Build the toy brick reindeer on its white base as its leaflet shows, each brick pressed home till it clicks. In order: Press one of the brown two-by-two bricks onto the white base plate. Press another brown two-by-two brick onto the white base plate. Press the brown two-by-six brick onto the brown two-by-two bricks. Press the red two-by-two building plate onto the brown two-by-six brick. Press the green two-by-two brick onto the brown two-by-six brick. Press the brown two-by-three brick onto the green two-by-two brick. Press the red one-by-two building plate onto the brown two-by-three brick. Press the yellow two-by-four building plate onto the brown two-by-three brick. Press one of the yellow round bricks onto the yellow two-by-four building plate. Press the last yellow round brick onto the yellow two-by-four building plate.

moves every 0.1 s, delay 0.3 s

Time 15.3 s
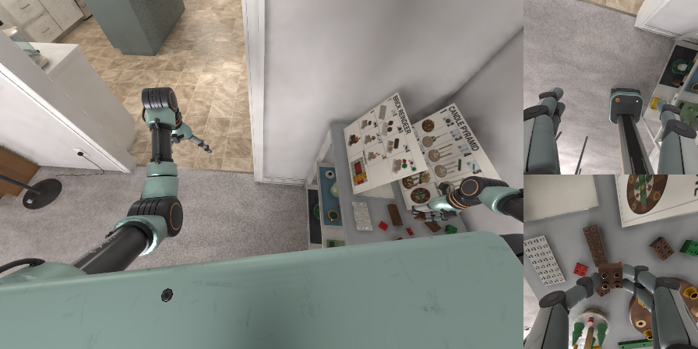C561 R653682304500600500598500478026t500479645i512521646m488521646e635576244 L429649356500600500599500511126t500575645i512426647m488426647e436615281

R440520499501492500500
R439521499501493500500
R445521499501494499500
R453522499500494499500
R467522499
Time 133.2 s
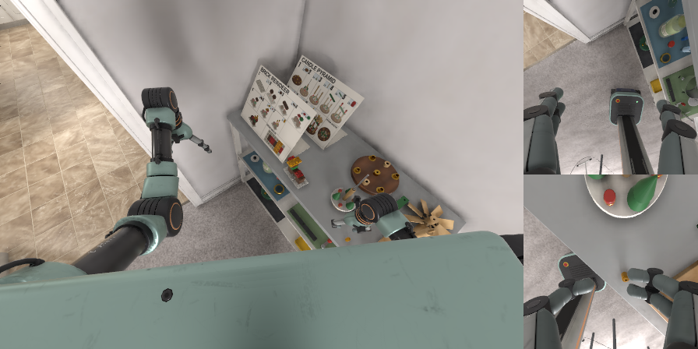C561 R585690291500600501600500496041t500470630i512529631m488528631e611607218 L429649357500600500599500511126t500575645i512426647m488426647e436615281

hold
hold
hold
hold
hold
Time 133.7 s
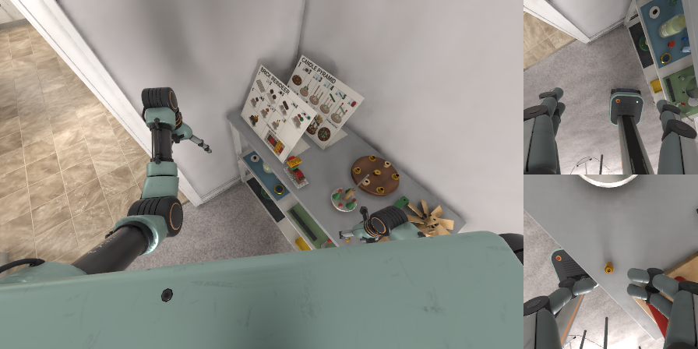C561 R589694286500600500600500498041t500470630i512529631m488528631e614605217 L429649356500600500599500511126t500575645i512426647m488426647e436615281

R499502500
hold
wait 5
R499510499t500506500i500495500m500494500
R498519499
R498525499i500495500
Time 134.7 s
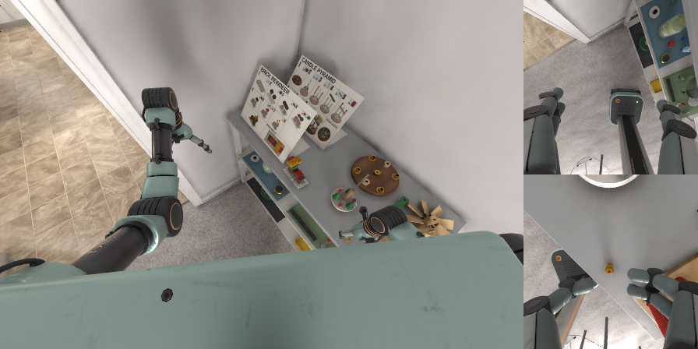C561 R589694286500600500600500498041t500470630i512529631m488528631e613605217 L429649356500600500599500511126t500575645i512426647m488426647e436615281

R498523500t500503500i500496500m500497500
R499519499
R499514500t500499499i500498499m500498499
R500508499t500501500i500499500m500499500
Rt500500499i500498499m500498499
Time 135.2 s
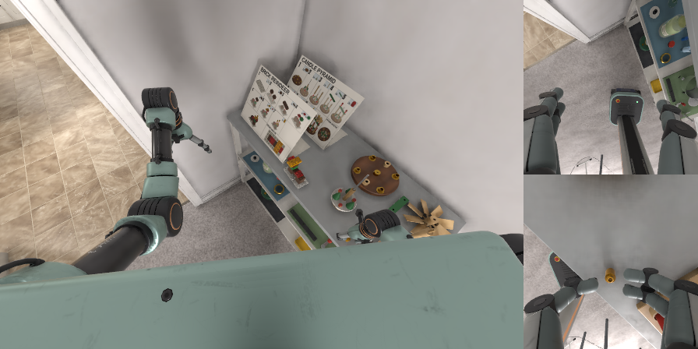C561 R588703286500600500600500498029t500476630i512523631m488522631e604613216 L429649356500600500599500511126t500575645i512426647m488426647e436615281

Rt500501500i500500501m500501500
Ri500501500m500501500
Ri500501500
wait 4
Rt500504500i500496500m500496500
Rt500505500i500495500m500495500
Rt500505500m500495500
Ri500495500m500495500
